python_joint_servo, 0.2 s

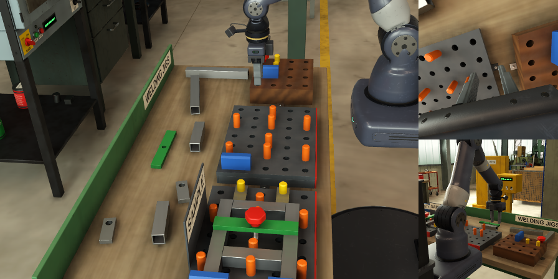R joints 0 29 100 0 52 0, 452 3 135, -1 0 -100, 0 -100 0, 40. Torso joints 526. Base. Camera 315 1428 842, 17 -82 -54, -98 -17 -6
arm.servo_j([-0.005, 0.510, 1.741, 0.001, 0.901, 0.005])
arm.gripper.move(0.040)
torso.move(0.526)
base.move(0.000, 0.000, 0.000)

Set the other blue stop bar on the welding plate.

arm.servo_j([0.127, 0.504, 1.749, -0.008, 0.893, -0.113])
